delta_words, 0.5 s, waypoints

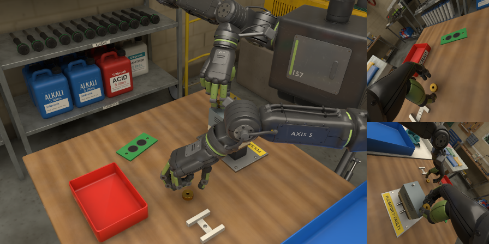R 100 482 737, 0 100 -1, -36 -1 -93, 11, tips 25 34 123, 23 60 125, 5 61 125, -10 43 56, -22 42 51. L 11 571 531, 1 100 0, 100 -1 -8, 46, tips 15 -16 124, 24 -77 125, 6 -77 126, -10 -40 66, -21 -39 60. Base. Camera 1416, 0 60 80, 100 0 0

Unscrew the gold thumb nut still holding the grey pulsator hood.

R up 2 ccw 6 close 11t483522490i499492497m500488494r500500500l500500500 L right 0 open 1t500500500i500500501m500500500r500500500l500500500 B500500500
